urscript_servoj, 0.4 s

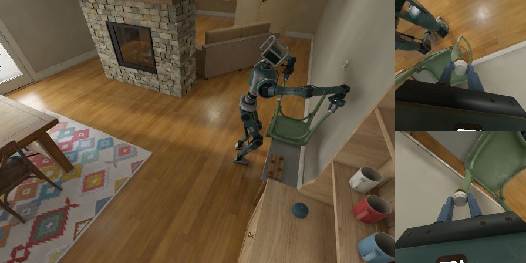R joints 109 30 -112 53 -69 90 165, 604 -278 1078, 1 0 -100, -58 81 0, 33. L joints 108 67 -86 136 -70 99 -160, 295 234 1078, 0 0 -100, 78 63 0, 33. Torso joints 415. Base. Camera -266 -1763 2033, -15 71 -69, 98 20 0
servoj([1.9110, 0.5205, -1.9529, 0.9337, -1.2122, 1.5742, 2.8811]) # right
rq_move(180) # right
servoj([1.8861, 1.1731, -1.5070, 2.3791, -1.2253, 1.7250, -2.7996]) # left
rq_move(180) # left
set_torso([0.415])
set_base([0.000, 0.000, 0.0000])

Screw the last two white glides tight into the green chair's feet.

servoj([1.9111, 0.5204, -1.9532, 0.9338, -1.2122, 1.5742, 2.8901]) # right
rq_move(145) # right
servoj([1.8858, 1.1730, -1.5068, 2.3790, -1.2252, 1.7251, -2.8083]) # left
rq_move(140) # left
set_base([0.000, 0.000, -0.0001])
